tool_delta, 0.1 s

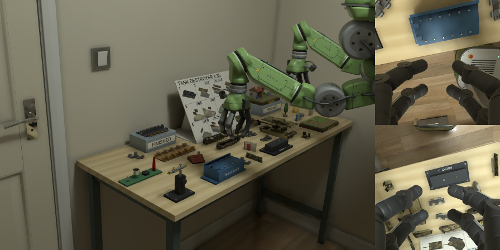R 465 399 1612, 0 100 1, -83 1 -56, 31, tips 18 -26 146, 18 21 146, -18 21 146, -18 -21 146. L 180 470 1287, 0 100 0, 83 0 56, 30, tips 18 26 147, 18 -21 146, -18 -21 146, -18 21 146. Base. Camera 658, 1 33 95, 100 -3 0

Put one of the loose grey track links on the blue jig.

R498496501500500500485t500507499i500495498m500495498r500505498 L502504499500500500498t500497500i500498501m500498501r500502501 B524475537
